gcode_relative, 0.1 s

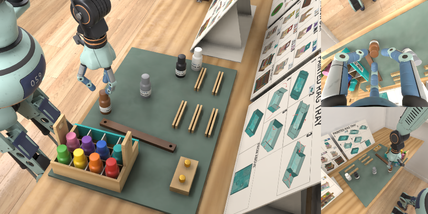R 324 -64 115, 1 0 -100, 87 50 1, 37, tips 0 -26 146, 23 13 146, -23 13 147. Base. Camera 676 -772 821, -17 68 -72, 97 26 2

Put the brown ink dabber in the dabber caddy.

G91 G1 X0.7 Y-0.3 Z-3.5 A0.0 B0.0 C0.0 S36.9
